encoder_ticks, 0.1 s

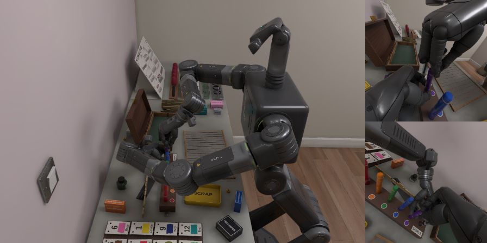R joints 81 34 -90 131 42 -91 90, 381 -59 148, 0 1 -100, 99 11 0, 0, tips 12 41 123, 21 48 124, 7 45 74, -9 39 66, -21 39 59. L joints 65 7 -78 52 123 -84 -37, 386 -59 71, -74 -1 -67, -1 100 -1, 2, tips 14 -36 123, 16 -60 125, 7 -45 62, -10 -43 56, -22 -42 51. Torso joints 312. Base. Camera 310 999 980, 1 -83 -56, -100 -2 2
2970,2431,1023,3542,2528,1008,3074,0,12,41,123,21,48,124,7,45,74,-9,39,66,-21,39,59,2790,2127,1158,2639,3445,1090,1632,2,14,-36,123,16,-60,125,7,-45,62,-10,-43,56,-22,-42,51,312,0,0,2048

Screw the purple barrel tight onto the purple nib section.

2970,2431,1023,3542,2528,1008,3074,0,16,42,122,19,49,124,7,45,74,-9,39,66,-21,39,59,2790,2128,1158,2641,3444,1090,1633,0,17,-45,120,18,-49,122,7,-45,62,-11,-44,55,-22,-42,51,312,0,0,2048
